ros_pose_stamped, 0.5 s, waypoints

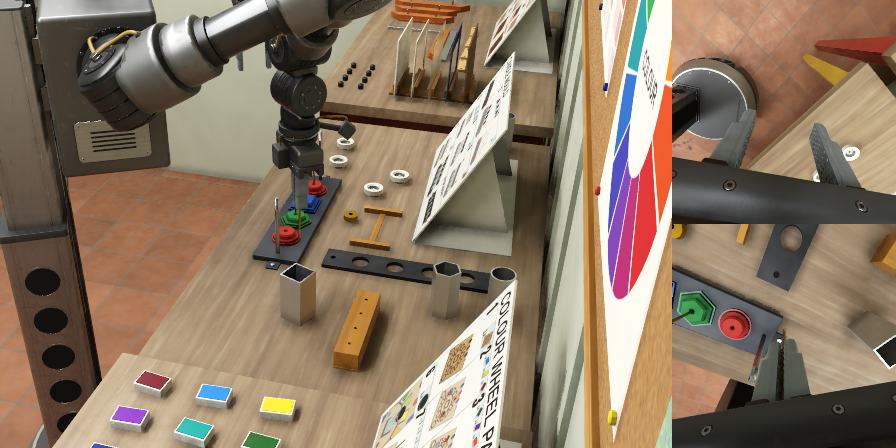R 350 -205 143, 0 -1 -100, 14 -99 1, 3. L 379 388 183, 1 0 -100, 100 0 1, 56. Base. Camera 64 -1429 860, 24 82 -52, 96 -27 2
right_pose: {position: {x: 0.3495, y: -0.2049, z: 0.1433}, orientation: {x: 0.998, y: 0.070, z: 0.002, w: 0.004}}
right_gripper: {position: 0.0034}
left_pose: {position: {x: 0.3793, y: 0.3877, z: 0.1830}, orientation: {x: 0.706, y: 0.709, z: 0.002, w: 0.003}}
left_gripper: {position: 0.0559}
base: {forward: 0.0000, left: 0.0000, turn_left: 0.000}

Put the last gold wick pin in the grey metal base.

right_pose: {position: {x: 0.3443, y: -0.1203, z: 0.1189}, orientation: {x: 0.998, y: 0.065, z: 0.001, w: 0.003}}
right_gripper: {position: 0.0001}
left_pose: {position: {x: 0.3800, y: 0.3889, z: 0.1820}, orientation: {x: 0.706, y: 0.709, z: 0.001, w: 0.003}}
base: {forward: 0.0001, left: 0.0000, turn_left: 0.000}
